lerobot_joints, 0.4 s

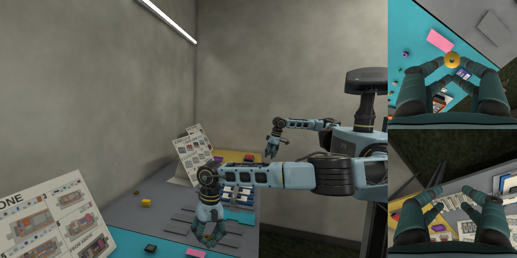R joints 78 117 -72 127 93 -84 -53, 314 -478 161, 16 -7 -98, 43 90 0, 34, tips 19 -25 131, 19 25 131, -19 25 131, -19 -25 131. L joints 95 39 -108 56 102 -80 45, 597 330 76, 0 0 -100, -87 -49 0, 22, tips 19 19 131, 19 -20 131, -19 -7 126, -19 6 127. Torso joints 643. Base. Camera 521 932 521, 21 -97 -15, -98 -22 2
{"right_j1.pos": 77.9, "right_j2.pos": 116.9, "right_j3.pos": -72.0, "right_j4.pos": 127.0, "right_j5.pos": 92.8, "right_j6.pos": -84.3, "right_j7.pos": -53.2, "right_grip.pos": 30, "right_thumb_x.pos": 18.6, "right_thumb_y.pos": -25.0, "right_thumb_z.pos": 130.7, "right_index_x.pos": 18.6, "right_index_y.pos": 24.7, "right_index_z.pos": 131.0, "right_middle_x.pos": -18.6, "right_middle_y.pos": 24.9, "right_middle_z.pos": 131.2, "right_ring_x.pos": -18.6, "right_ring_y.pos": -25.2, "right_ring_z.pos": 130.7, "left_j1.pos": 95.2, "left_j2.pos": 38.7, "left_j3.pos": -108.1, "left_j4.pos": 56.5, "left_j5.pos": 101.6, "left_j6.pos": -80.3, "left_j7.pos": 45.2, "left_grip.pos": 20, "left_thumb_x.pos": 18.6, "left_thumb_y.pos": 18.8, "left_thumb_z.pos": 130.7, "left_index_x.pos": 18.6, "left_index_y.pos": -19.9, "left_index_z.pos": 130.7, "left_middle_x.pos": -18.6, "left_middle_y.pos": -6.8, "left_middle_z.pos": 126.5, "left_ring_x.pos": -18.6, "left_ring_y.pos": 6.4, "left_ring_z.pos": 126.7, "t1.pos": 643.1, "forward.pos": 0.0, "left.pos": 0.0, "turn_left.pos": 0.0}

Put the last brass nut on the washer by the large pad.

{"right_j1.pos": 77.8, "right_j2.pos": 116.8, "right_j3.pos": -71.9, "right_j4.pos": 127.0, "right_j5.pos": 92.8, "right_j6.pos": -84.4, "right_j7.pos": -53.0, "right_grip.pos": 30, "right_thumb_x.pos": 18.6, "right_thumb_y.pos": -24.7, "right_thumb_z.pos": 130.6, "right_index_x.pos": 18.6, "right_index_y.pos": 24.4, "right_index_z.pos": 130.7, "right_middle_x.pos": -18.6, "right_middle_y.pos": 25.2, "right_middle_z.pos": 131.2, "right_ring_x.pos": -18.6, "right_ring_y.pos": -25.5, "right_ring_z.pos": 130.8, "left_j1.pos": 95.2, "left_j2.pos": 38.7, "left_j3.pos": -108.0, "left_j4.pos": 56.4, "left_j5.pos": 101.7, "left_j6.pos": -80.3, "left_j7.pos": 45.0, "left_grip.pos": 7, "left_thumb_x.pos": 18.6, "left_thumb_y.pos": 8.5, "left_thumb_z.pos": 126.8, "left_index_x.pos": 18.6, "left_index_y.pos": -3.6, "left_index_z.pos": 124.8, "left_middle_x.pos": -18.6, "left_middle_y.pos": -3.8, "left_middle_z.pos": 124.7, "left_ring_x.pos": -18.6, "left_ring_y.pos": 3.0, "left_ring_z.pos": 124.9, "t1.pos": 643.1, "forward.pos": 62.1, "left.pos": -23.1, "turn_left.pos": 11.3}
